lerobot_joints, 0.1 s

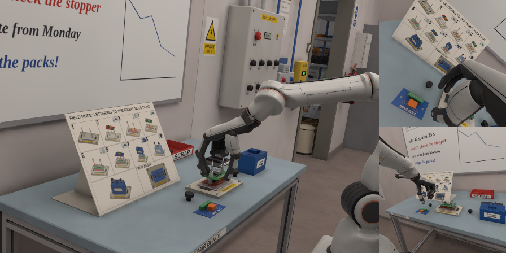R joints -31 -19 121 -41 55 29, 481 194 107, 2 -1 -100, 100 1 2, 55, tips 21 28 177, 34 105 178, 8 105 178, -14 57 94, -31 55 84. Torso joints 358. Base. Camera -67 1358 513, 48 -85 -21, -85 -51 10
{"j1.pos": -31.4, "j2.pos": -18.7, "j3.pos": 121.1, "j4.pos": -40.8, "j5.pos": 55.0, "j6.pos": 28.8, "grip.pos": 41, "thumb_x.pos": 21.5, "thumb_y.pos": 28.1, "thumb_z.pos": 176.8, "index_x.pos": 33.6, "index_y.pos": 104.5, "index_z.pos": 178.5, "middle_x.pos": 8.4, "middle_y.pos": 104.9, "middle_z.pos": 178.1, "ring_x.pos": -14.2, "ring_y.pos": 57.3, "ring_z.pos": 93.7, "little_x.pos": -30.7, "little_y.pos": 55.2, "little_z.pos": 84.5, "t1.pos": 357.8, "forward.pos": 0.0, "left.pos": 0.0, "turn_left.pos": 0.0}

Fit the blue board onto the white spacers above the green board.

{"j1.pos": -36.7, "j2.pos": -16.4, "j3.pos": 122.5, "j4.pos": -43.9, "j5.pos": 53.9, "j6.pos": 37.1, "grip.pos": 40, "thumb_x.pos": 21.5, "thumb_y.pos": 28.1, "thumb_z.pos": 176.8, "index_x.pos": 33.6, "index_y.pos": 104.6, "index_z.pos": 178.4, "middle_x.pos": 8.4, "middle_y.pos": 104.9, "middle_z.pos": 178.0, "ring_x.pos": -14.3, "ring_y.pos": 57.5, "ring_z.pos": 93.5, "little_x.pos": -30.1, "little_y.pos": 55.2, "little_z.pos": 84.4, "t1.pos": 357.9, "forward.pos": 0.0, "left.pos": 0.0, "turn_left.pos": 0.0}
